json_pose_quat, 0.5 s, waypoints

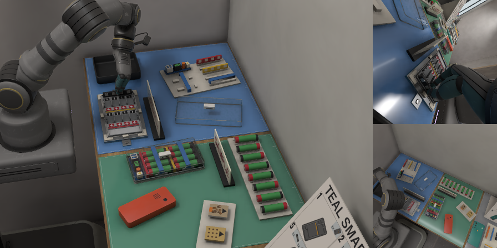R 318 120 31, -34 -1 -94, -1 -100 2, 0, tips 12 32 105, 13 48 106, 5 38 54. Base. Camera 228 -1201 1043, 16 74 -66, 98 -21 1
{"arm": {"position": [0.318, 0.120, 0.031], "rotation": [0.008, 0.985, -0.009, -0.170], "gripper": 0.000, "thumb": [0.012, 0.032, 0.105], "index": [0.013, 0.048, 0.106], "middle": [0.005, 0.038, 0.054]}, "base": [0.000, 0.000, 0.000]}

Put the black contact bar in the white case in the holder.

{"arm": {"position": [0.317, 0.120, 0.030], "gripper": 0.010, "thumb": [0.013, 0.023, 0.105], "index": [0.012, 0.057, 0.106], "middle": [0.005, 0.036, 0.057]}}
